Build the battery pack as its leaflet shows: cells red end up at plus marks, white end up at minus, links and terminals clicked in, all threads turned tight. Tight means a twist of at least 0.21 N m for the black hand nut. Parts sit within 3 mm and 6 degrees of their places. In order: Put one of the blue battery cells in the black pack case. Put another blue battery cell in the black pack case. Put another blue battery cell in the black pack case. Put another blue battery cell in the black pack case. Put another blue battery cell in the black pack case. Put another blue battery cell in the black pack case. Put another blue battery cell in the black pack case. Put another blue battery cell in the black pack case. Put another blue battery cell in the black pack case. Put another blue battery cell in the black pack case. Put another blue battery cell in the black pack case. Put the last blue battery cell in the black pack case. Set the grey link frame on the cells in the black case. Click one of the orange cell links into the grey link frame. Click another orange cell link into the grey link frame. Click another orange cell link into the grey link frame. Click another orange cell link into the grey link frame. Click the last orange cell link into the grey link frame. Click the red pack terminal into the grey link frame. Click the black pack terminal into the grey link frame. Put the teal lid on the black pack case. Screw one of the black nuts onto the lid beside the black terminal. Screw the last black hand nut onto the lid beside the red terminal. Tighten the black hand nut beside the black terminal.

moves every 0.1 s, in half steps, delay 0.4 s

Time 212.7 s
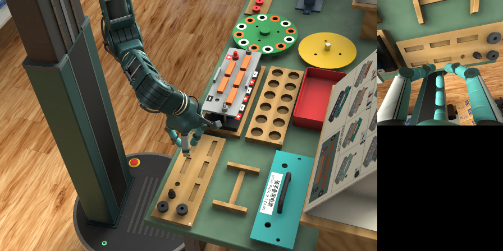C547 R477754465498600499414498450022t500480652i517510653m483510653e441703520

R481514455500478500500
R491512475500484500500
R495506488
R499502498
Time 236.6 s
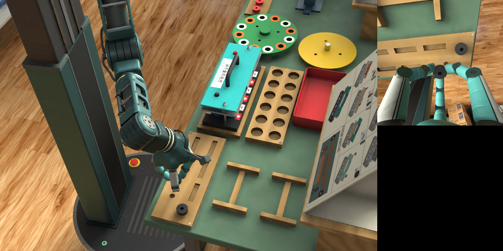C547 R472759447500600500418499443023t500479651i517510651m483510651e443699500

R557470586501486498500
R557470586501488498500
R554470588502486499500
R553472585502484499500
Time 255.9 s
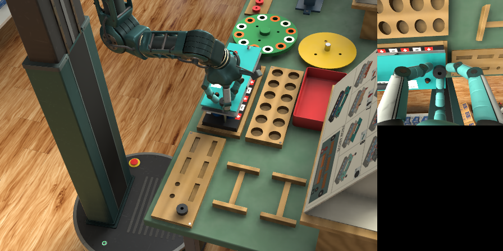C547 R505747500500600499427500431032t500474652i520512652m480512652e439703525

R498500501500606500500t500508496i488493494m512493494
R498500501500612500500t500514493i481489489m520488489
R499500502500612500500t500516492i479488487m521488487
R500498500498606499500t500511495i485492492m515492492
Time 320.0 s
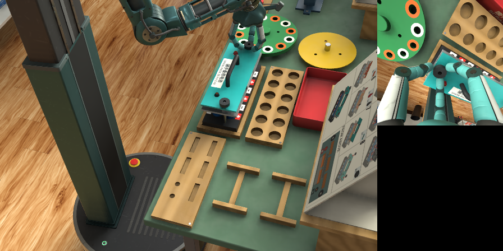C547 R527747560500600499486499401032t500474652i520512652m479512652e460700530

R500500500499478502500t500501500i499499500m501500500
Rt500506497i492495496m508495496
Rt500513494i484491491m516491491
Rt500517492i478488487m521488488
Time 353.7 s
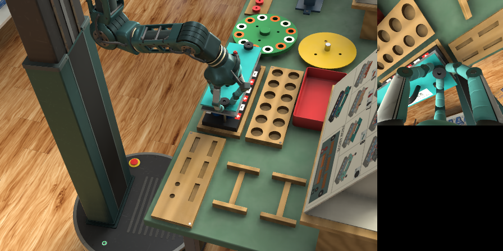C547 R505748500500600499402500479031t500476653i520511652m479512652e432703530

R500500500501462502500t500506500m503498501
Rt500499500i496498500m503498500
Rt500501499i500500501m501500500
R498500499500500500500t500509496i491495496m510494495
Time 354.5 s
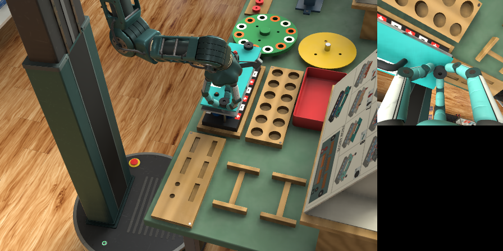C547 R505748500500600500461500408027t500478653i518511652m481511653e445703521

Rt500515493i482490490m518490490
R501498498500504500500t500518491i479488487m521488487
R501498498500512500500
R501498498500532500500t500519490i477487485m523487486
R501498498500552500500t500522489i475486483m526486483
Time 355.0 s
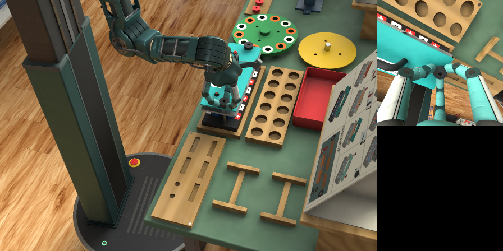C547 R505748500500600500461500408023t500480652i517510652m483510652e445703521

R498498499500564500500t500524487i472484480m529484480
R498498499498566499500t500525486i471484479m531483478
R498498501498566499500i472484479
R499498502500568500500i472485480m530483479
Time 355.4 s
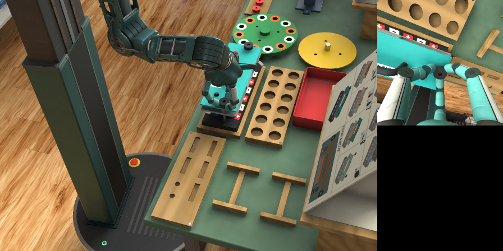C547 R505748500500600500446500416022t500481652i516509651m482510652e444703522

R499498502501568498500
R499498502499566498500t500523487i473485480m530483479
R499498502498544499500
R499498502498518499500t500522488i473486481m530483480
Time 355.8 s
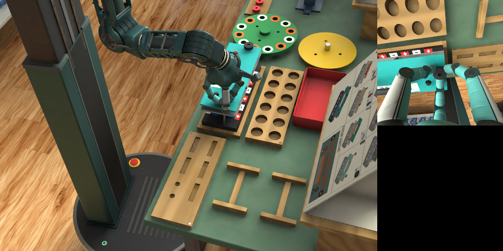C547 R505748500500600500413500451021t500482651i515509651m482510652e437703527

hold
R499498502500502500500i473486482m530484480
Ri473486482m530484480
R499498502500502500500i473487482m530484480
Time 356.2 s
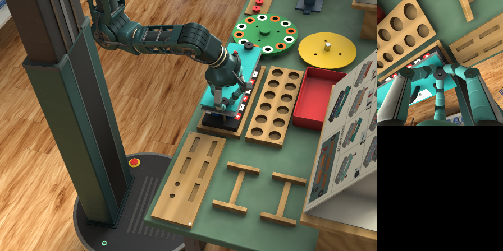C547 R505748500500600500401500487021t500482651i515509651m482511652e432703530

R499498502500526500500t500521488i473487482m530484480
R499498502500554500500i473487482m530484480
R499498502498546499500i473487482m530484480
R499498502499522498500i473487481m530484479
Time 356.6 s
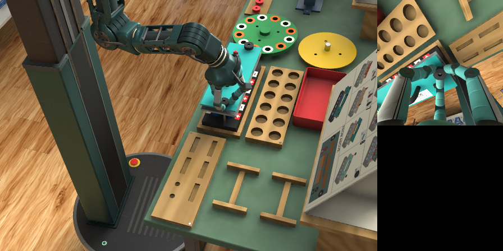C547 R505748500500600500401500488021t500482651i515509651m482511652e431703530

Rt500522488i472487481m531484479
R499498502500502500500i472487481m531484479
Ri472487481m531484479
Ri472488481m531484479
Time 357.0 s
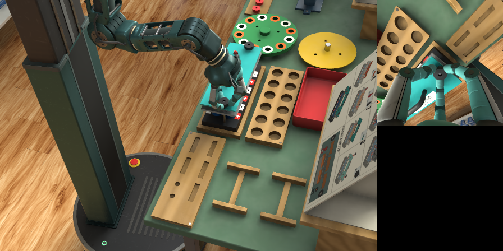C547 R505748500500600500401500514021t500482651i515509651m482511652e429703531

Rt500519490i475489484m527486483
Rt500508497i489495495m512494495
Rt500499500i500500501m500500501
Rt500499500i501501500m499500500
Rt500498499i501501499m499501499
Ri501501499m499501499
Rt500497499i502501499m497502499
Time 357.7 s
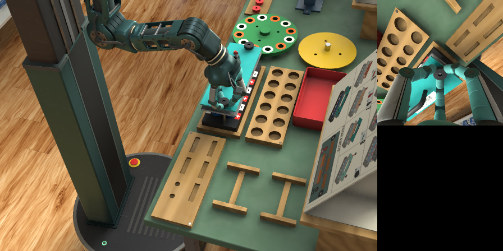C547 R505748500501600500401501516022t500482651i515509651m481511652e429703531

R500500500t500497500i502501499
Rm499501500
Ri502501500
R500500500500498500500t500498501i502501501m500500501
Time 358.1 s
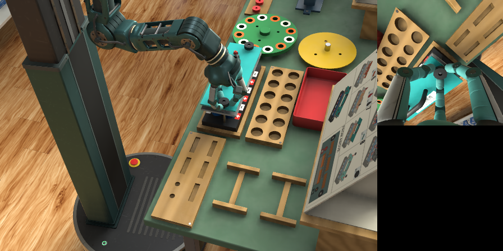C547 R505748500501600500401501516027t500479651i518511651m479512652e429703531

R500500500499470502500t500497501i502501501
R498500499499436502500i502501501
R498500499500416500500i502501501
R500500500500412500500
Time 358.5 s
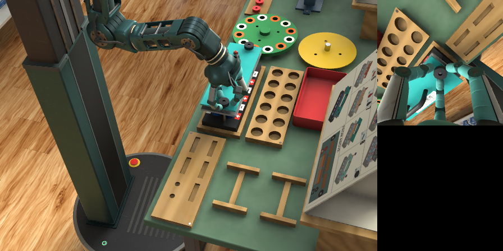C547 R505748500501600500401501515033t500476651i521512651m477513652e429703531

R502500499500412500500
R502500499502412501500
R501500498502412501500
R501498498500414500500i499500500m501499500
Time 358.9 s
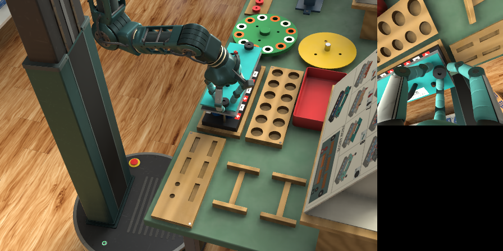C547 R504748500500600499405500468036t500474652i522513652m477513652e432703530

R500498500500442500500t500504500i496498500m504498500
R500500500
R500500500499500502500i496498500m504498500
R500500500499506502500t500504500i496498500m504497500
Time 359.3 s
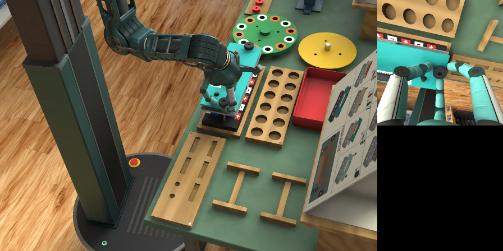C547 R505748500501600500445500417036t500474652i523513652m477513652e441703524

R500500500500506500500i496498500m504498500
R500500500500508500500t500499500i499499500m501499499
R500500500500526500500t500509496i488493494m513492493
R500500500500550500500t500520489i475485483m526485482
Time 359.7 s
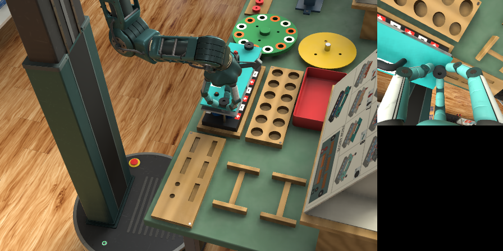C547 R505748500500600499459500409028t500477652i519511652m481511653e445703522

R500500500500564500500t500528484i468481475m534480474
R502498501501566498500t500528484
R501498498499568498500t500528484i466480473m533481474
R501498496498568499500
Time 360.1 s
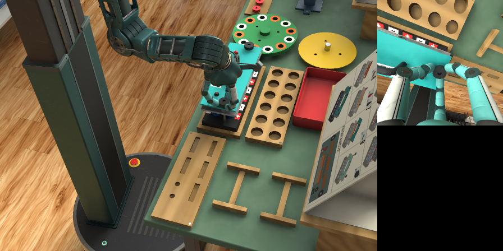C547 R505748500500600500446500416024t500479652i516509652m482510652e443703523

R499500498500568500500t500525485
R498500501501566498500t500524486i469482476
R496498505501546498500i471483477m536479474
R501498504499522498500t500527485m536479473
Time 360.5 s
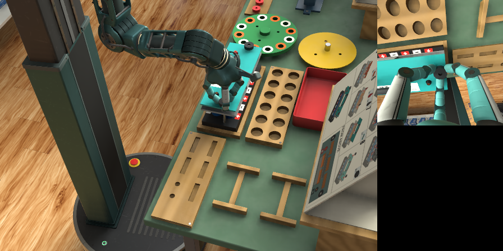C547 R505748500500600499410500456021t500482651i515509651m482511652e435703528

R506500502500508500500t500529483i470483476m534480473
Ri470483477m533480474
R506500502500504500500
R504500501500528500500i471483477m532480474
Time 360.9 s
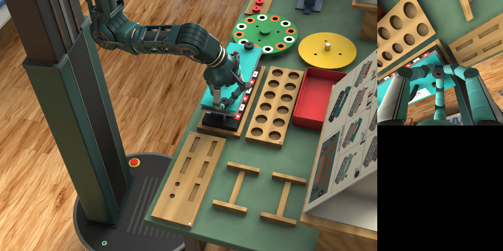C547 R504748500501600500401501486021t500478652i514508651m484509651e431703530

R504500501500556500500m532480475
R504500499500550500500m532480475
Ri466480473m532480474
Rm533480474
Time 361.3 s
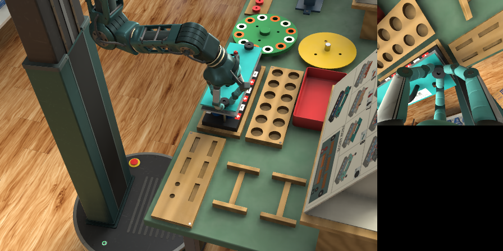C547 R504748500500600500401500489022t500478652i514508651m484509651e431703531

Rm533479474
R499500498m533479473
R500500500500500500500
hold
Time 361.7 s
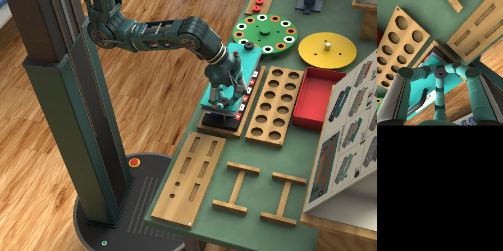C547 R505748500500600500401500514022t500481651i517510651m484509651e429703531

hold
hold
Rt500525486i466480475m533480475
Rt500512494i482490490m517490490
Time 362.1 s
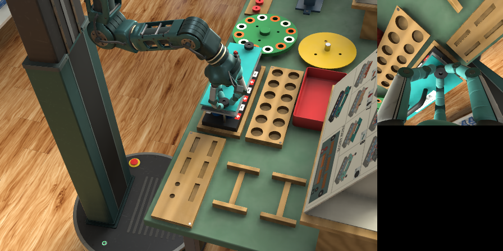C547 R505748500501600500401500514022t500482651i517510651m484509651e429703531

Rt500499500i499500500m501500500
Ri501500500m499500500
Rt500499500i501501500m499500500
Rt500499500i502501500m499500500
Rt500497500i502501500m498501500
Ri503501499m498501499
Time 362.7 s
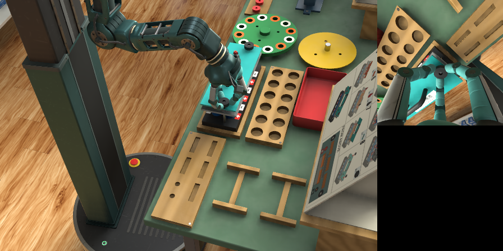C547 R505747500501600500401501514024t500480651i518510652m482510652e429703531

hold
Rt500498500i502501500m497502500
Rt500498501i502501501
R500492500500502500500t500497501
R498478499t500497501i502501501m498501501
R496464499497502495500t500492501i507504501m494504501
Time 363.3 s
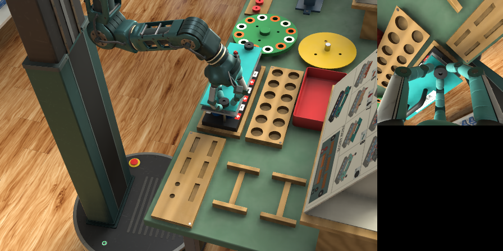C547 R505748500501600500401501514031t500476651i521512651m480512651e429703531

R496452501495502488500t500490500i509505500m492505500
R493446502493500481500t500492500i507504500
R493446502490500476500
R493452502492500477500m498501500
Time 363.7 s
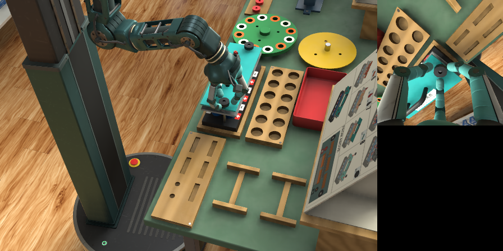C547 R505745500501600500401501515036t500474652i523513652m477513652e429703531

R495462503493500481500
R498478501495500488500
R500492500
hold
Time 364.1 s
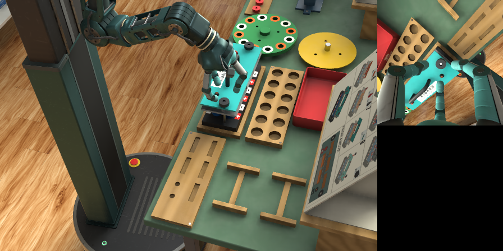C547 R504734500514599495402514516054t500464652i531518652m470518652e423702534

hold
hold
hold
hold
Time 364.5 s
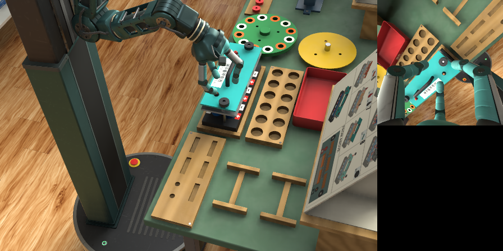C547 R504729501523597491404524515055t500464652i531518652m469518652e418700536

hold
hold
hold
hold
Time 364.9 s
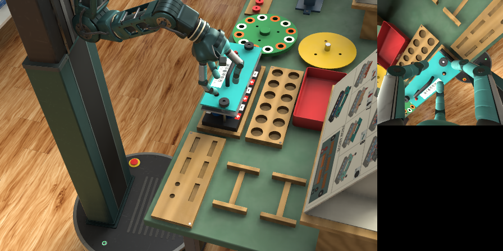C547 R504729501523597491404524515055t500464652i531518652m469518652e418700536

hold
hold
hold
hold
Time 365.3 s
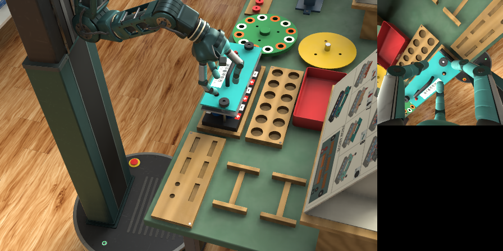C547 R504729501523597491404524515055t500464652i531518652m469518652e418700536

done
